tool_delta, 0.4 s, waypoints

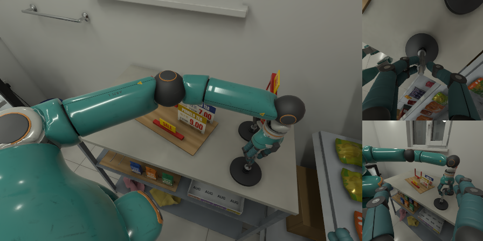R 165 316 16, -26 7 96, 96 -8 27, 126, tips 0 -75 146, 12 74 147, -12 74 147. L 259 548 307, 0 100 2, 98 0 18, 14, tips 0 16 145, 12 -15 146, -12 -16 146. Base. Camera 1487, 1 76 65, 100 -1 0

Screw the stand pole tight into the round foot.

R500500500 L503499500500500398504t500502501i500498501m500499500 B500500500
